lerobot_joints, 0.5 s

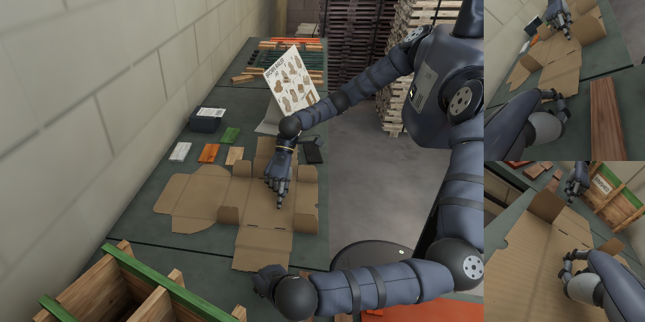R joints 44 11 -62 85 56 -59 -19, 487 106 826, 2 7 -100, 24 97 8, 0, tips 33 78 95, 29 109 122, 6 40 64, -10 38 59, -22 37 55. L joints 16 49 5 68 85 -89 -83, 471 479 828, 3 -5 -100, -42 90 -6, 0, tips 32 -78 94, 27 -104 123, 5 -40 64, -10 -38 59, -22 -38 54. Torso joints 711. Base. Camera 454 912 1528, 16 -80 -58, -99 -17 -4
{"right_j1.pos": 43.9, "right_j2.pos": 11.0, "right_j3.pos": -62.2, "right_j4.pos": 85.2, "right_j5.pos": 56.2, "right_j6.pos": -58.9, "right_j7.pos": -19.4, "right_grip.pos": 0, "right_thumb_x.pos": 32.7, "right_thumb_y.pos": 78.1, "right_thumb_z.pos": 94.7, "right_index_x.pos": 28.6, "right_index_y.pos": 109.3, "right_index_z.pos": 121.7, "right_middle_x.pos": 5.8, "right_middle_y.pos": 40.3, "right_middle_z.pos": 64.1, "right_ring_x.pos": -9.6, "right_ring_y.pos": 37.8, "right_ring_z.pos": 58.7, "right_little_x.pos": -22.2, "right_little_y.pos": 37.3, "right_little_z.pos": 54.7, "left_j1.pos": 15.6, "left_j2.pos": 48.9, "left_j3.pos": 4.7, "left_j4.pos": 68.2, "left_j5.pos": 84.9, "left_j6.pos": -89.0, "left_j7.pos": -83.1, "left_grip.pos": 0, "left_thumb_x.pos": 32.4, "left_thumb_y.pos": -77.6, "left_thumb_z.pos": 94.0, "left_index_x.pos": 27.0, "left_index_y.pos": -103.6, "left_index_z.pos": 122.8, "left_middle_x.pos": 5.4, "left_middle_y.pos": -40.0, "left_middle_z.pos": 64.0, "left_ring_x.pos": -9.5, "left_ring_y.pos": -37.9, "left_ring_z.pos": 58.6, "left_little_x.pos": -21.9, "left_little_y.pos": -37.6, "left_little_z.pos": 54.3, "t1.pos": 710.8, "forward.pos": 0.0, "left.pos": 0.0, "turn_left.pos": 0.0}

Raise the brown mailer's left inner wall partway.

{"right_j1.pos": 44.4, "right_j2.pos": 10.1, "right_j3.pos": -63.3, "right_j4.pos": 83.6, "right_j5.pos": 55.4, "right_j6.pos": -60.1, "right_j7.pos": -19.1, "right_grip.pos": 0, "right_thumb_x.pos": 33.3, "right_thumb_y.pos": 78.5, "right_thumb_z.pos": 94.6, "right_index_x.pos": 29.0, "right_index_y.pos": 104.9, "right_index_z.pos": 123.0, "right_middle_x.pos": 5.7, "right_middle_y.pos": 40.3, "right_middle_z.pos": 64.0, "right_ring_x.pos": -9.4, "right_ring_y.pos": 37.3, "right_ring_z.pos": 59.1, "right_little_x.pos": -21.9, "right_little_y.pos": 37.1, "right_little_z.pos": 55.4, "left_j1.pos": 16.2, "left_j2.pos": 44.8, "left_j3.pos": 12.5, "left_j4.pos": 58.0, "left_j5.pos": 98.0, "left_j6.pos": -94.5, "left_j7.pos": -93.0, "left_grip.pos": 0, "left_thumb_x.pos": 32.3, "left_thumb_y.pos": -77.6, "left_thumb_z.pos": 93.9, "left_index_x.pos": 30.8, "left_index_y.pos": -113.8, "left_index_z.pos": 119.1, "left_middle_x.pos": 5.4, "left_middle_y.pos": -40.0, "left_middle_z.pos": 63.9, "left_ring_x.pos": -9.4, "left_ring_y.pos": -37.4, "left_ring_z.pos": 59.1, "left_little_x.pos": -21.8, "left_little_y.pos": -37.6, "left_little_z.pos": 54.2, "t1.pos": 710.2, "forward.pos": 0.0, "left.pos": 0.0, "turn_left.pos": 0.0}
